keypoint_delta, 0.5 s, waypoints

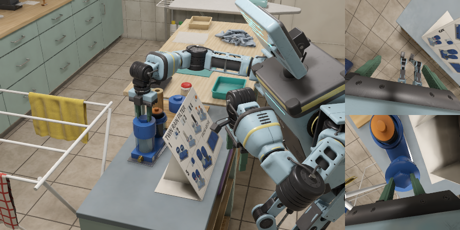R -128 875 1454, 1 100 0, 87 -1 -50, 40. L 198 794 1068, 0 100 0, -21 0 98, 110. Base. Camera 1876, -1 51 86, 100 1 0

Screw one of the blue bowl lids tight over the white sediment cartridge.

R497499500537500512468500485 L499500500500500500500500500 B500500500
